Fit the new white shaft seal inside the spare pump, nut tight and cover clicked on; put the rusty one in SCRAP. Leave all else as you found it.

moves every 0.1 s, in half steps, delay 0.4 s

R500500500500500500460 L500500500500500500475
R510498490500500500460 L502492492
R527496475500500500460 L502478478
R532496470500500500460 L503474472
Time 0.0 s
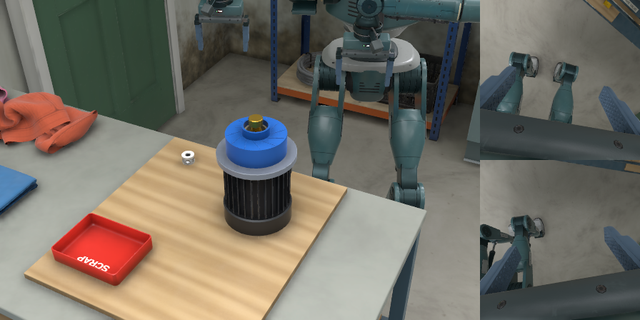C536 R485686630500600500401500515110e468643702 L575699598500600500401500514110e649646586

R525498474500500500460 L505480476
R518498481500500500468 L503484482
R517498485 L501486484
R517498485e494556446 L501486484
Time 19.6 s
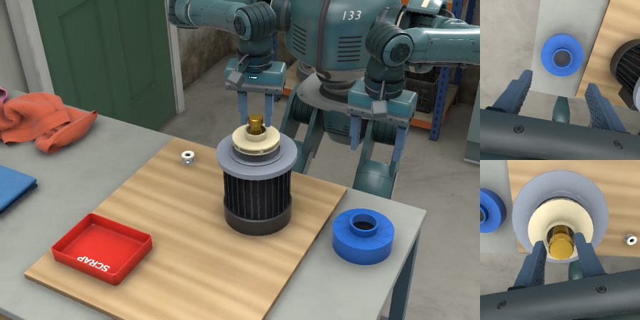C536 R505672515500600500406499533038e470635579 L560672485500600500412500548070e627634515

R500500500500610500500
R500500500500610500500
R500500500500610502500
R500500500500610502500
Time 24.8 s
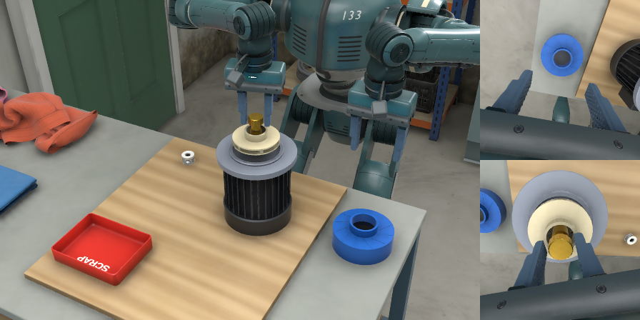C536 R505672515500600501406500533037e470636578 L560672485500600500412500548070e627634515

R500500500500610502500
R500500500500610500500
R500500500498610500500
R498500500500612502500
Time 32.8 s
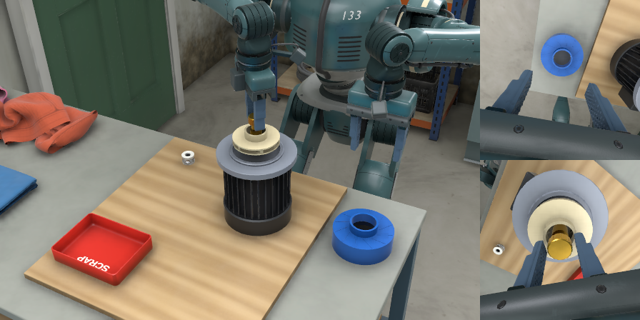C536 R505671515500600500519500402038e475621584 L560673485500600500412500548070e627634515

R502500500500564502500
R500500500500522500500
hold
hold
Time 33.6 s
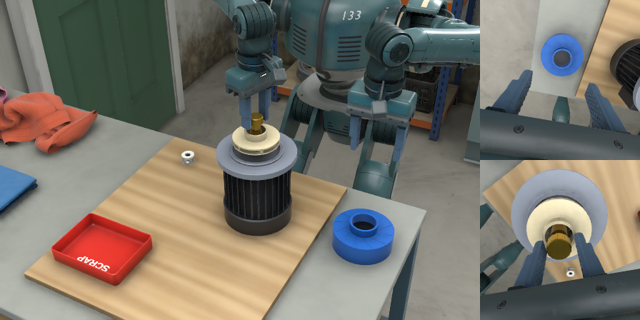C536 R505672515500600500427500432038e479616585 L560672485500600500412500548070e627634515

R500500500500390500500
R500500500500388498500e491514496
R500500500502388498500
R500500500502390500500
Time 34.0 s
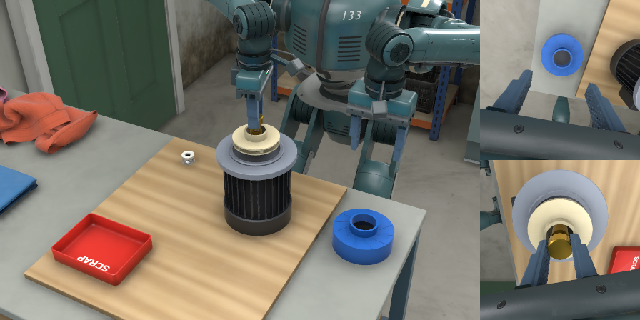C536 R505671515500600500483500401028e476618584 L560672485500600500412500548070e627634515

R500500500502390498500
R500500500502390498500
R500500500502388500500
R500500500500388500500
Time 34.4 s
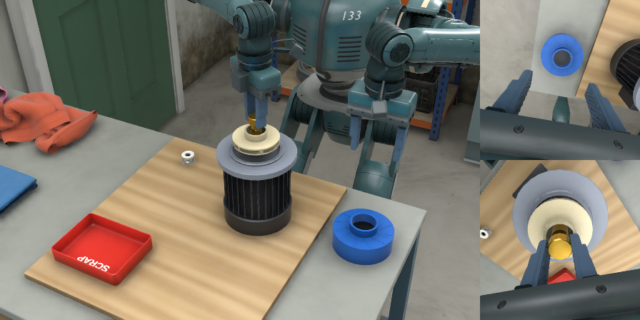C536 R505671515500600500562500421028e474622583 L560672485500600500412500548070e627635515

R500500500502390500500
R500500500502390500500
R500498500500390498500e499506494
R500498500502390498500
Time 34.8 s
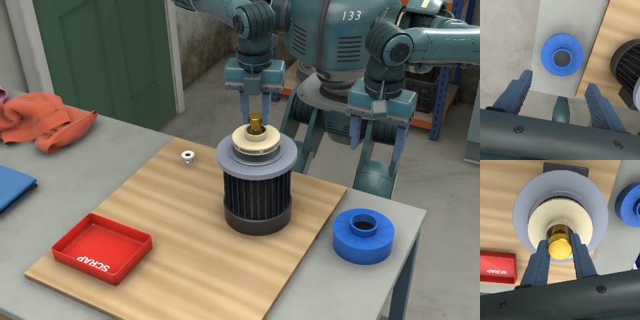C536 R505671515500600500599500483028e472626582 L560672485500600500412500548070e627634515

R500498500502390500500
R500496500502390498500
R500496500502390498500
R500494500502390498500
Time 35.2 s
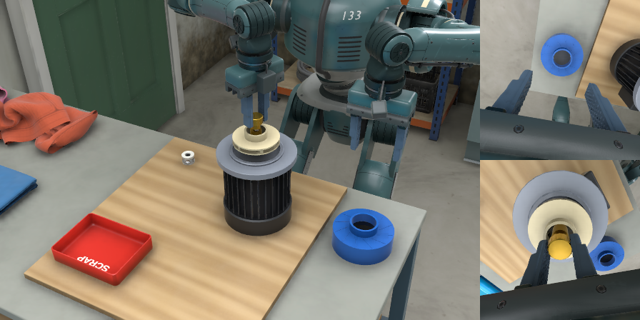C536 R505671515500600500572500569028e471629581 L560672485500600500412500548070e627634515

R500494500502390498500
R500492500502390500500
R502492500502390500500
R502492500502390500500
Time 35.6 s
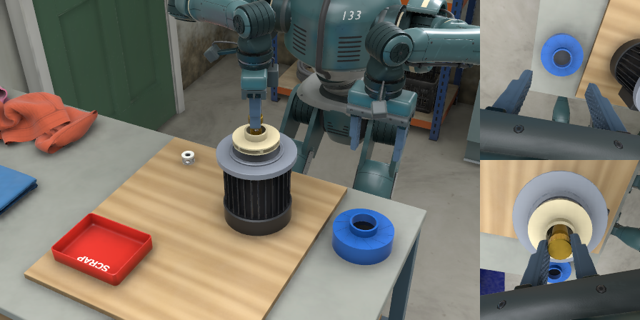C536 R505671515500600500497500600028e470632580 L560672485500600500412500548070e627634515

R500500498500388498500
R500498500500390498500
R500498500500390500500e502500498
R502498500500396500500
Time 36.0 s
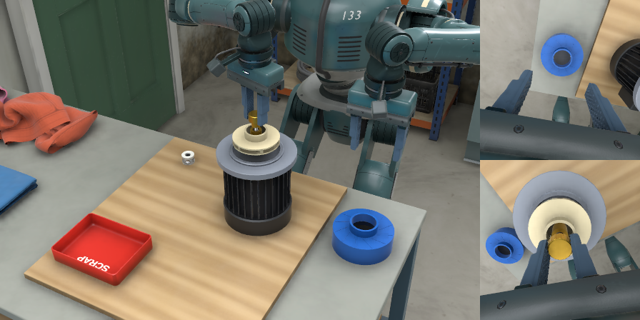C536 R505670515500600500431500573028e470634579 L560672485500600500412500548070e627634515

R500498500500434500500
hold
R500500500
hold
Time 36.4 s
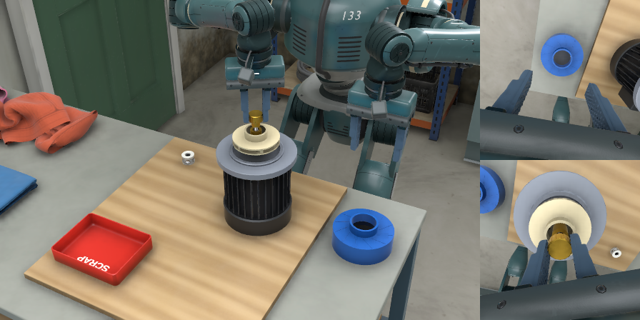C536 R505670515500600500401500488028e470636578 L560673485500600500412500548070e627634515

R500496500 L498500502
R497480504500502500500 L479498512
R486466508500506500500 L457496524
R455478524500508500500 L432496538
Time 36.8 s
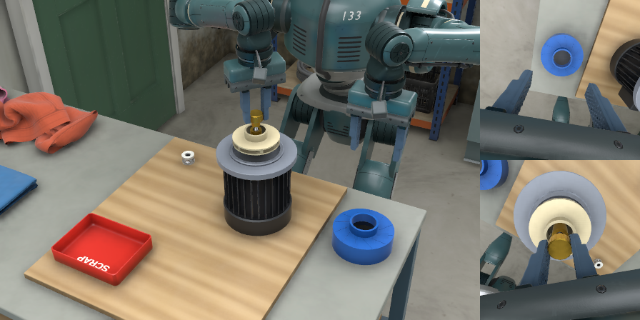C536 R505670515500600500405500469028e470636578 L560672485500600500412500548070e627635515

R423502540500510500500 L412494546
R407520549500512500500 L400494552e423478499
R409528550502512500500 L400492554
R418542545502510500500 L404492553
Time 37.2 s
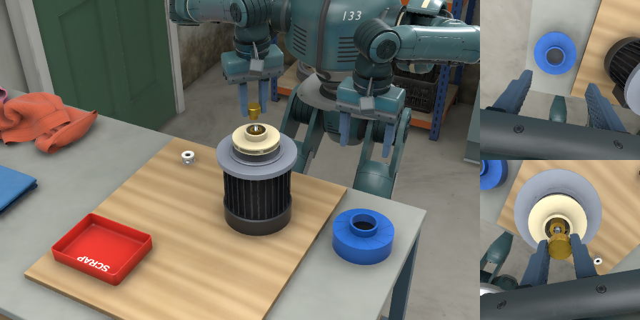C536 R502665516500600500404500472028e470634579 L554672489500600500412500548070e623634515

R425556541502510500500 L404494553
R432568536500512500500 L407494549
R439578533500512500500 L414494547
R450586529500510500500 L427496539
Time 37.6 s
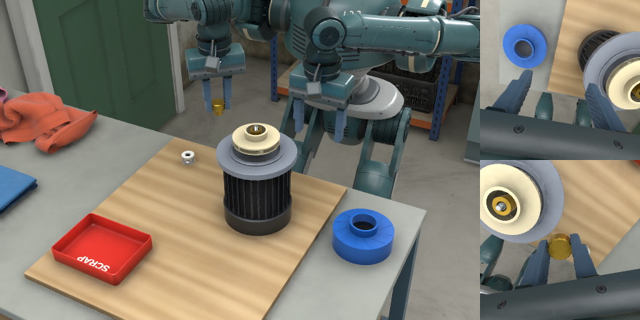C536 R483670527500600500402500480028e455637590 L532670500500600500412500548070e607630515

R457590524500510500500 L443498532
R466594520500512500500 L463498521
R475598516500512500500e483538525 L477498512e479492512
R484598509500510500500e491532515
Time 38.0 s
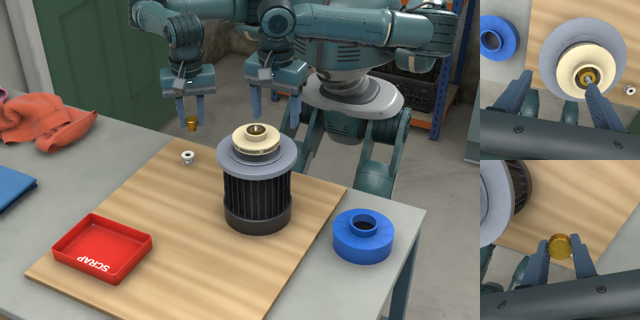C536 R470684534500600500401500487028e443646602 L515669510500600500412500548070e588628518

R491592504500510500500e495536507
R495578503500508500500 L500500500
R500564502500506500500
R500550500500504500500
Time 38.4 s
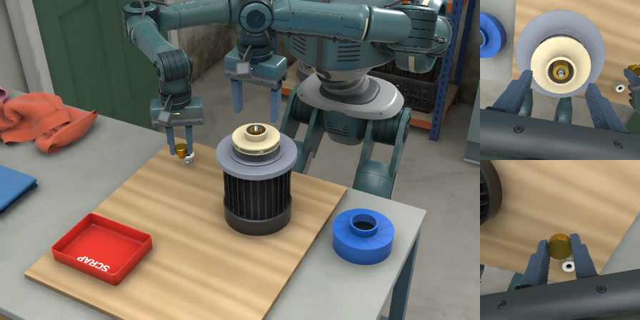C536 R462708539500600500400500497028e438656609 L505669515500600500412500548070e579627522

R500538498
R500526500
R502518500
R500510500
